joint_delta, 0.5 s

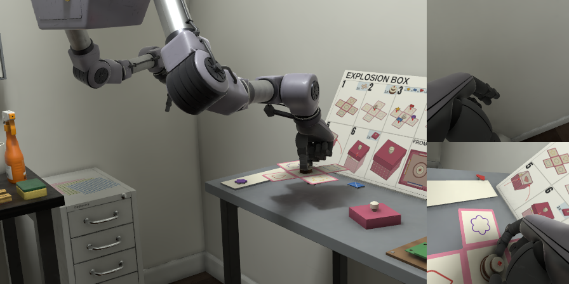R joints -28 39 117 34 -56 -2, 320 -396 68, -15 -7 -99, 93 32 -17, 14, tips 15 26 108, 22 64 109, 5 44 64, -12 42 57, -28 39 52. L joints 21 20 75 22 -61 -6, 592 425 107, 0 0 -100, -100 0 0, 96, tips 15 12 123, 26 -105 124, 5 -106 125, -16 -106 122, -40 -102 103. Torso joints 622. Base. Camera -744 -1241 478, 65 72 -24, 73 -68 -5

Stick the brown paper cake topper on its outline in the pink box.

R519438428484531433486t501503499i500496499m500500500r500499501l500499501 B500500500
